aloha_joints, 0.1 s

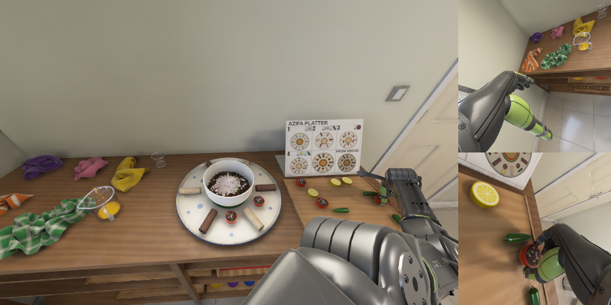R joints -43 47 74 59 30 -58 13, -37 -853 36, -27 -4 -96, 14 -99 0, 29, tips 15 16 124, 15 77 126, 7 44 74, -10 40 66, -21 39 59. L joints 49 112 -5 108 113 -90 15, 289 438 469, 0 0 -100, -100 0 0, 96, tips 15 12 123, 21 -106 124, 4 -106 125, -13 -107 122, -28 -104 102. Torso joints 462. Base. Head -40 37. Camera 85 -57 615, 61 -51 -60, -64 -77 0
[0.857, 1.962, -0.088, 1.893, 1.977, -1.576, 0.265, 1.00, 0.015, 0.012, 0.123, 0.021, -0.106, 0.124, 0.004, -0.106, 0.125, -0.013, -0.107, 0.122, -0.028, -0.104, 0.102, -0.759, 0.813, 1.284, 1.027, 0.528, -1.005, 0.231, 0.30, 0.015, 0.016, 0.124, 0.015, 0.077, 0.126, 0.007, 0.044, 0.074, -0.010, 0.040, 0.066, -0.021, 0.039, 0.059, 0.462, 0.000, 0.000, 0.000, -0.697, 0.649]

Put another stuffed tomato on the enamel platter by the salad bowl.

[0.859, 1.962, -0.089, 1.893, 1.977, -1.576, 0.264, 1.00, 0.015, 0.012, 0.123, 0.021, -0.106, 0.124, 0.004, -0.106, 0.125, -0.013, -0.107, 0.122, -0.028, -0.104, 0.102, -0.791, 0.808, 1.326, 1.090, 0.529, -1.053, 0.240, 0.14, 0.015, 0.017, 0.124, 0.015, 0.074, 0.126, 0.007, 0.044, 0.074, -0.010, 0.040, 0.066, -0.021, 0.039, 0.059, 0.462, 0.000, 0.000, 0.000, -0.697, 0.649]
